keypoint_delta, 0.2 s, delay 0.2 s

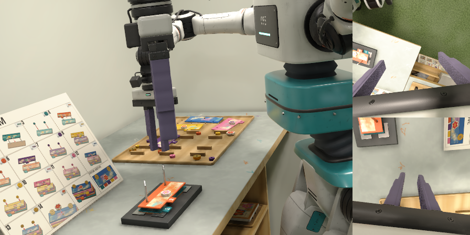R -91 374 1231, -2 100 -10, -80 4 59, 31. L -37 172 705, 0 100 0, 8 0 -100, 128. Base. Camera 462, -3 23 97, 99 11 0

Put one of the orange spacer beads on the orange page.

R494518601505498500493497479 L500500500500500500500500500 B500500500
